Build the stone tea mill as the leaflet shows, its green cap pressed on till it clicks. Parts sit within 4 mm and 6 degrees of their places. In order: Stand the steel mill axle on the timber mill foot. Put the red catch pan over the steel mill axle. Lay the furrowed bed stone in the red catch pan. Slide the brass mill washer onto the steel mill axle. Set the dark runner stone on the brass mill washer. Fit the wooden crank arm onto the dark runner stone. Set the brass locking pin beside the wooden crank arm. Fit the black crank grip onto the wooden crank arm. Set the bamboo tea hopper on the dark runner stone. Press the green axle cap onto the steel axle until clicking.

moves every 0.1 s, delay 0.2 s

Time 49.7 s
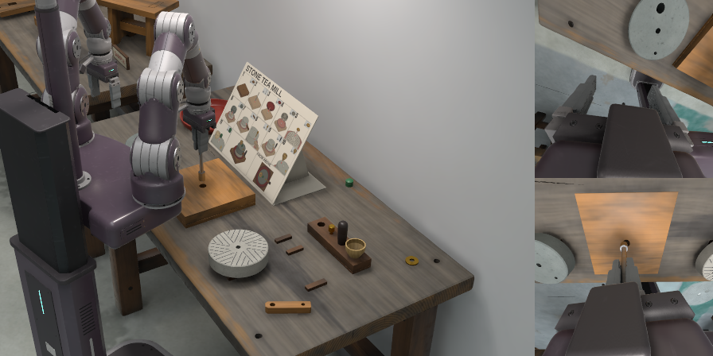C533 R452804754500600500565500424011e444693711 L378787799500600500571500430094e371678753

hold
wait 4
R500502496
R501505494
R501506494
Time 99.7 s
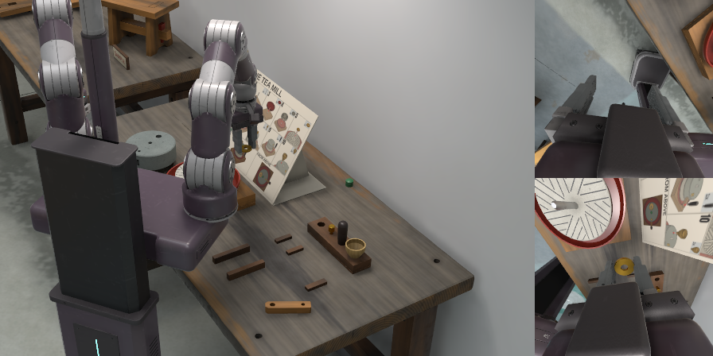C533 R481795743502600499586499551035e475690693 L362787753500600500593500462094e373679707

R443505519
R456513515
R474517509
R489516504
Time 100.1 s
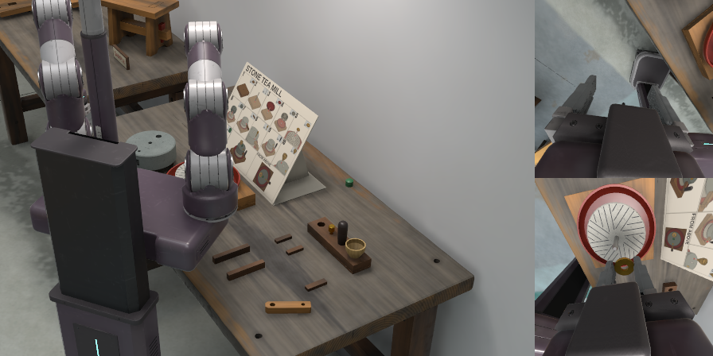C533 R455795752501600499585500552035e463693698 L362788753500600500593500462094e373679707

R497510500
hold
hold
hold
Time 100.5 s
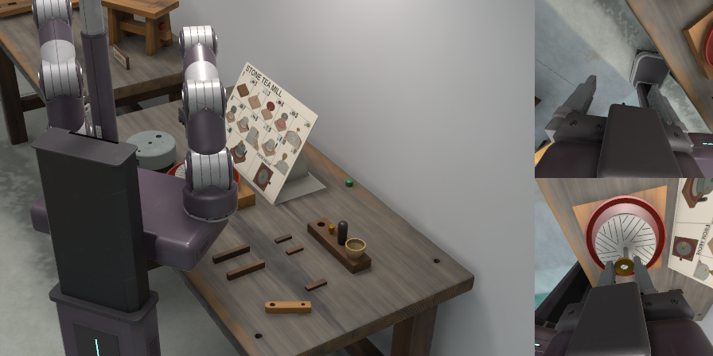C533 R450801753500600500585500552035e459698702 L362788753500600500593500462094e373679707

hold
hold
R502499499
R502500498
R502500498
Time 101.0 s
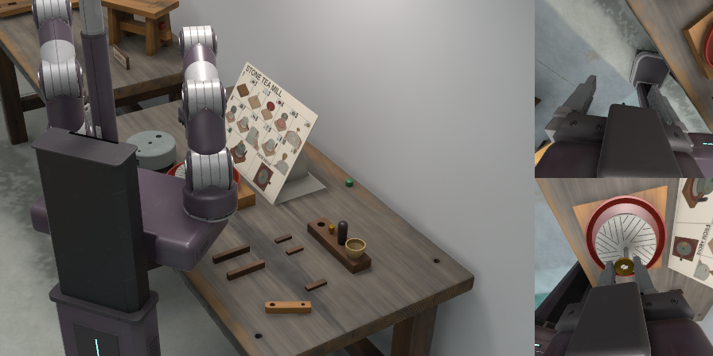C533 R450801753500600500585500552035e459698702 L362788753500600500593500462094e373679707

R501499499
hold
hold
hold
hold
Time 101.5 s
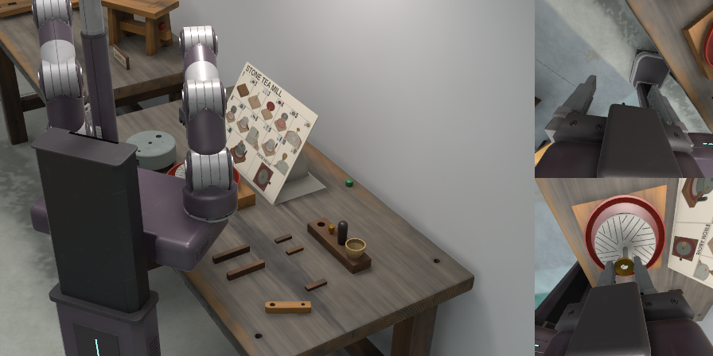C533 R451801753500600500585500552035e459698702 L362788753500600500593500462094e373679707

hold
R503503497
R504506496
R503507497
R502508498
R501513499
